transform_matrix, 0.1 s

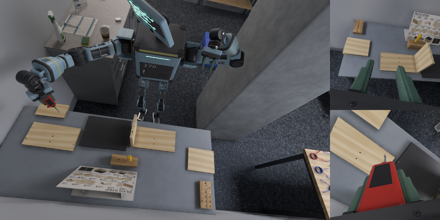R 513 -629 1148, -1 0 -100, -72 69 0, 42. L 274 302 1367, 76 -13 -64, -17 -99 0, 40. Base. Camera 991 -32 2058, -49 11 -87, -5 99 15
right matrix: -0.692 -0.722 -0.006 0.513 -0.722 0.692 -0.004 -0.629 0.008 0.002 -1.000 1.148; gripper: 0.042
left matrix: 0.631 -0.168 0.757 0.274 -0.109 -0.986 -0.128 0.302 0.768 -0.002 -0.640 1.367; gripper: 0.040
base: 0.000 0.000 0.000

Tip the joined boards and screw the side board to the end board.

right matrix: -0.692 -0.722 -0.006 0.513 -0.722 0.692 -0.005 -0.628 0.008 0.001 -1.000 1.149; gripper: 0.032
left matrix: 0.631 -0.168 0.757 0.274 -0.108 -0.986 -0.129 0.303 0.768 -0.001 -0.640 1.367
base: -0.015 0.004 -0.088
